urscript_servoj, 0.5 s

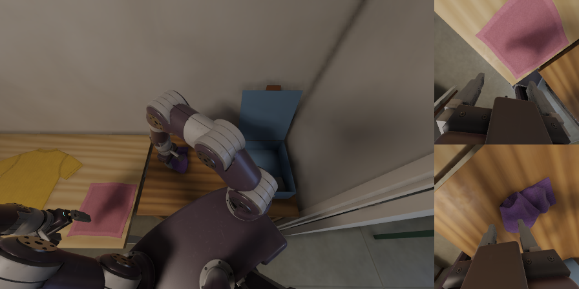R joints -20 44 32 81 -1 23 -14, 447 -51 91, 0 -1 -100, 56 -83 0, 48. L joints 34 31 16 113 1 19 -31, 348 379 182, 0 -1 -100, 7 -100 1, 94. Torso joints 790. Base. Head -33 58. Camera 1 -36 872, 44 -29 -85, -54 -84 0
servoj([-0.3430, 0.7713, 0.5569, 1.4177, -0.0097, 0.3991, -0.2410]) # right
rq_move(126) # right
servoj([0.5891, 0.5458, 0.2834, 1.9806, 0.0261, 0.3359, -0.5439]) # left
rq_move(0) # left
set_torso([0.790])
set_base([0.000, 0.000, 0.0000])
set_head([-0.5755, 1.0116])

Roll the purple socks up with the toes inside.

servoj([-0.4082, 0.8727, 0.6326, 1.3256, -0.3676, 0.3204, 0.1833]) # right
set_base([0.000, 0.000, 0.0002])
